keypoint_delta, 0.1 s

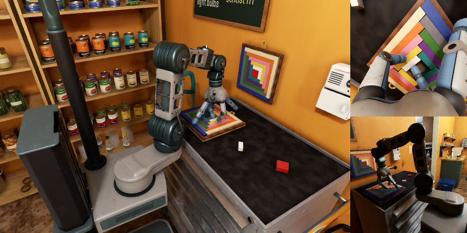R 184 566 878, 7 99 -12, -47 14 87, 24, tips 0 -21 157, 122 0 140, 0 22 158, -122 0 140. Base. Camera 1567, -1 54 84, 100 2 0

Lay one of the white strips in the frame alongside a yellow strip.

R499499501502499497498501505t500498500i500500500m500501499r500500500
